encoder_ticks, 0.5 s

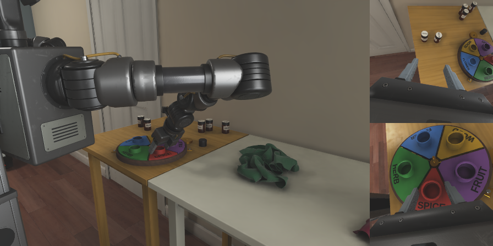R joints 95 56 -117 131 -29 -9 -100, 425 -172 863, 18 62 -77, 96 -28 0, 65. L joints 127 56 -121 129 -45 -8 -54, 530 253 1026, 53 -37 -76, -58 -82 0, 65. Torso joints 674. Camera -319 -765 1237, 81 51 -28, 53 -85 -2
3124,2681,712,3535,1713,1948,912,65,3492,2686,668,3512,1536,1959,1434,65,674

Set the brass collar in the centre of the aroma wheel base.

3186,2677,709,3542,1690,1922,1029,65,3491,2685,668,3511,1537,1958,1433,65,675
